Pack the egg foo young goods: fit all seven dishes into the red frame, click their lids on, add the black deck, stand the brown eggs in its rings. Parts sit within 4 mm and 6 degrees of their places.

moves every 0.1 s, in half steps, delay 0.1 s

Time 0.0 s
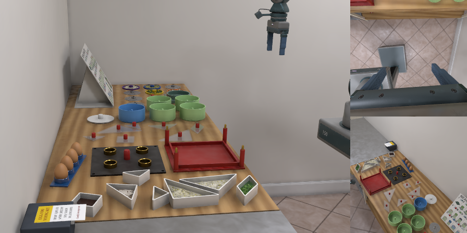C517 R610569715499600500476500597110e681495664

hold
R499500498
R490498491502498500500
R474496479504494499500
R455494465508490500500
R437494446510486500500
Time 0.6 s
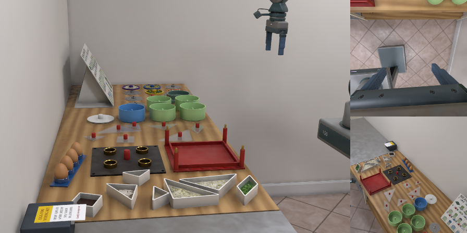C517 R606568712500600503473497596110e678495661

R426496429512484501500e470504472
R414500410514480501500
R407506390514476503500
R407516365512474503500e453510454
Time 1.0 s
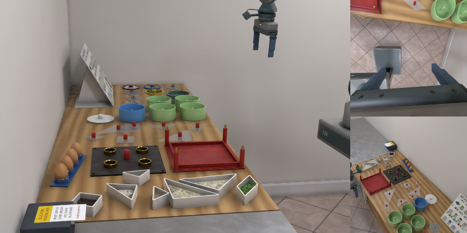C517 R589568694498599512460488591110e670496653

R411528347510472502500e451514454
R418540335506470501500e450518451
R430550319504468501500e448524449
R447560309500468500500e451526447
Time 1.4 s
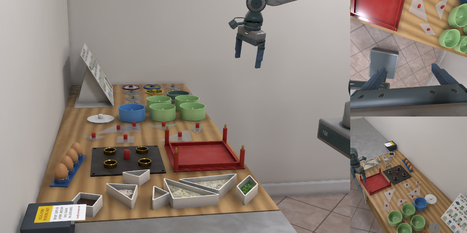C517 R570575660494598518442482579110e659501642

R466566303497470497500e452528450
R484570305495472497500e456530453
R501572313491472496500e461530456
R517568325489474495500e465530459
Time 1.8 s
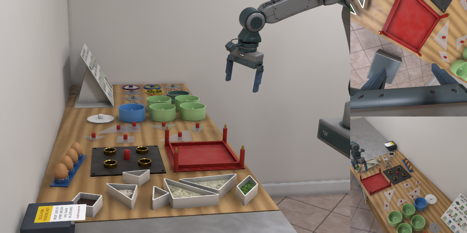C517 R564589617493599514425485565110e648507631

R529560342487478493500e469528464
R537552363487482493500e474526471
R538544384487486493500e479522477
R534534407489490493500e482518481
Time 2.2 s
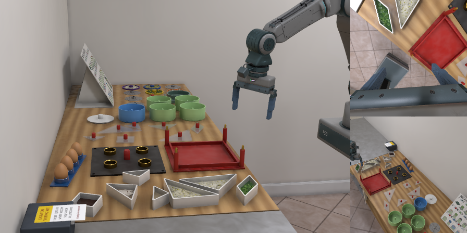C517 R571602584496600505415494553110e642513624

R528524433491492496500e487514487
R518514459495494497500e494510492
R508504481e497504497
hold
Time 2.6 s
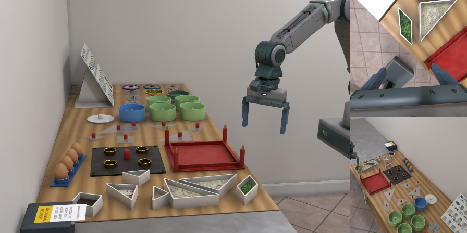C517 R576607571500600500413499549110e640516621

hold
hold
R500500500
R497504497
R491510494
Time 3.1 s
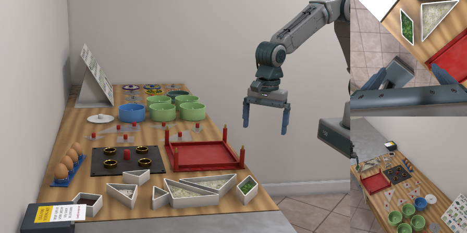C517 R576607571500600500413500549110e640516621

R474528481500500500460
R449552463500500500460
R424578447500500500460
R408594435500500500460
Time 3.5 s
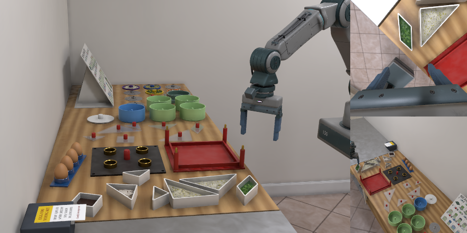C517 R568615565500600500413500549068e630528614

R408594435498500501460
R419588442498500501478
R439568455
R461544472
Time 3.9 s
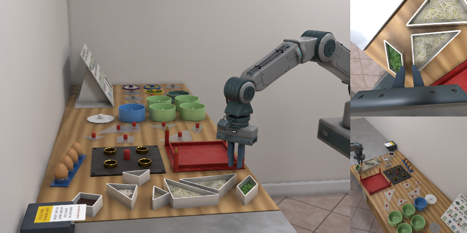C517 R550634552500600500413500549016e616558604

R483520486
hold
R498500500
R498500500
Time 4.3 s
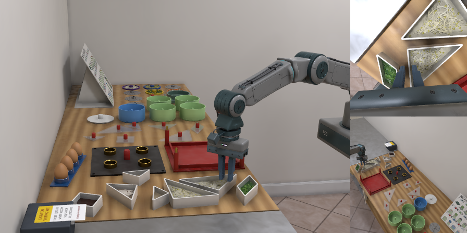C517 R546639549500600500413500549016e615563602

hold
R500502500
R500510500
R498518500
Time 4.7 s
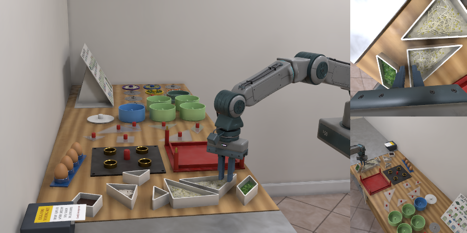C517 R546639549500600500413500549016e615564602

R498526500
R500526502
R500520502
R500510500
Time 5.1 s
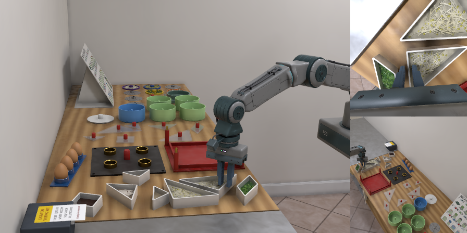C517 R546644550500600500413500549016e614567602

R500504500
R500502500500500502484
hold
hold
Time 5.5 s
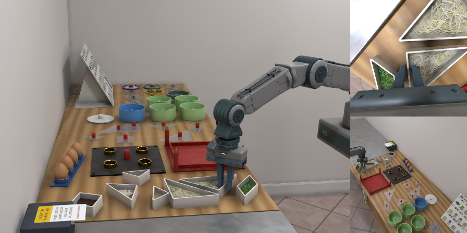C517 R546645549499600499413499549003e614566602

hold
R500496500
R500488500
R501470504500504500500
R499444514500510500500
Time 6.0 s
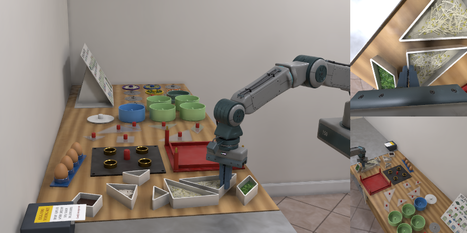C517 R546644549499600499413500549003e614565602

R497424532500524500500
R494414558500542500500
R496422579500558500500
R494436593502568500500
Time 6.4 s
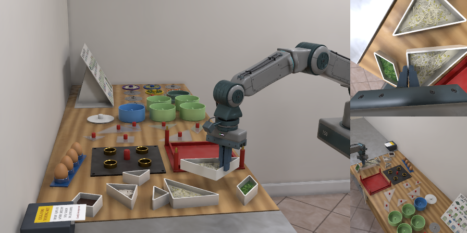C517 R545628559499600499427500569003e617549609

R494456595502572500500
R493478597500572500500
R493492597500572500500
R493498599502572500500
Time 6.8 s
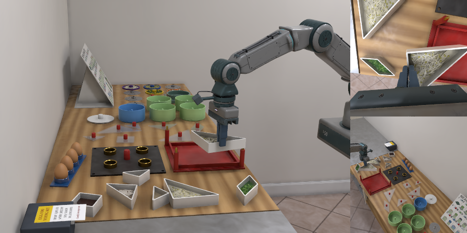C517 R544621580499600499473501596003e620536618

R493498597502572500500
R493498597500572500500
R494498593500570500500
R495498583502562500500
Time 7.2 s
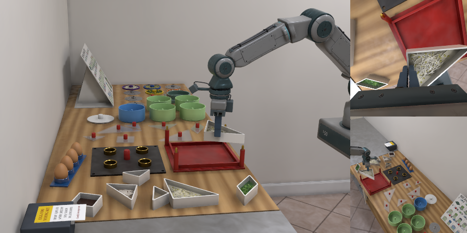C517 R542621601499600499528501596003e622530624

R497510565502548500500
R499530541502530500500
R499552522502516499500
R499568506
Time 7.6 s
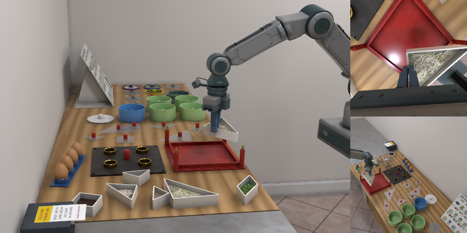C517 R541625613499600500557501582003e620531626

R500568502
R502548500e488522489
R502524500e496512493
Re499504496
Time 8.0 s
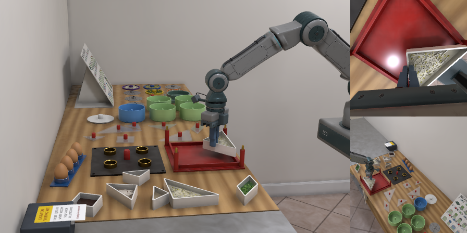C517 R541637613499600500558500582003e617535624

hold
hold
hold
R500500500
R500502500
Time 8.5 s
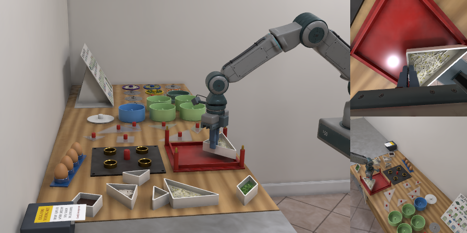C517 R541639613499600500558500582003e617536624

R500504500
R500506502
R500508502
R502508500
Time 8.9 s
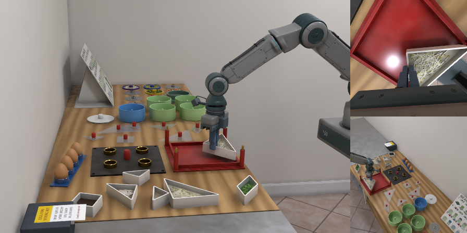C517 R541640613499600500558500582003e616537623

R502508500
R502508500
R502508500
R502508500
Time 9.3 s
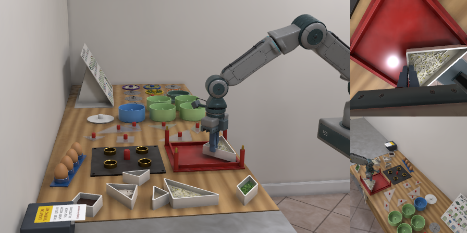C517 R541642613499600500558500582003e616537623

R502508500
hold
hold
hold
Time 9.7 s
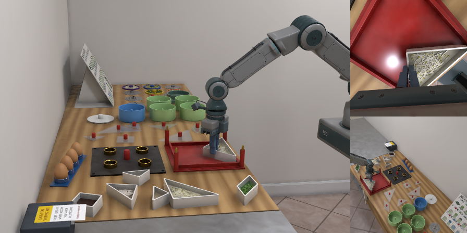C517 R541644614499600500558500582003e616538623

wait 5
R500500500500500500513
hold
hold
hold
R502496500
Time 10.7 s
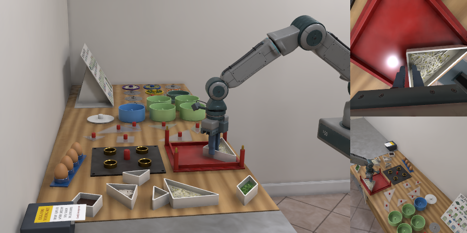C517 R541644613499600500558500582016e616538623

R502492500
R500478498
R500454498
R511428488500496500500
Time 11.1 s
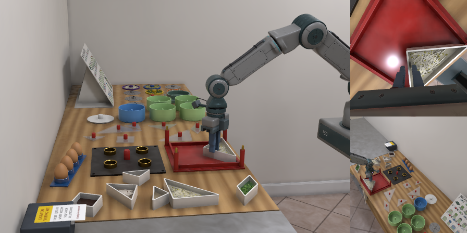C517 R542638613499600500558500582016e617535624

R530404470500490500500
R552390446500482500500
R571384426500474500500
R584388415500470500500
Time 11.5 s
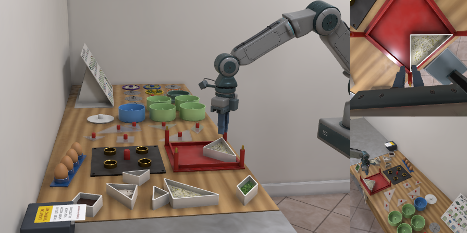C517 R552616602499600500546501589016e631522623

R590392408500468500500
R592406407500468498500
R592430407500468498500
R590456408500468498500
